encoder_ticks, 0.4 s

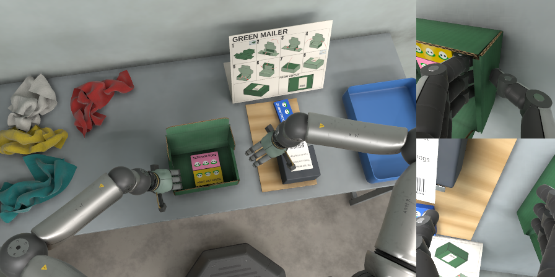R joints 105 35 -118 108 -62 0 48, 536 -162 122, 13 6 -99, -38 92 1, 118, tips 0 -69 145, 23 67 147, 0 67 147, -23 67 147. L joints 87 55 -110 112 -47 -3 52, 493 175 56, 13 -37 -92, 5 93 -37, 5, tips 0 12 144, 23 -9 147, 0 -10 146, -23 -9 146. Torso joints 750. Base. Camera 218 104 1302, 31 -6 -95, -17 -99 0
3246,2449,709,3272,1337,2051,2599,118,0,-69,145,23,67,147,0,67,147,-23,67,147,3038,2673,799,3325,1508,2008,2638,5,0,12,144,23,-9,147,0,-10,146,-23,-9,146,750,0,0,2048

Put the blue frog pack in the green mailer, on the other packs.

3252,2461,679,3175,1372,2119,2310,118,0,-69,146,23,67,147,0,67,147,-23,67,147,3036,2675,799,3326,1512,2010,2635,0,0,-12,132,23,7,139,0,3,139,-23,10,135,750,0,0,2048
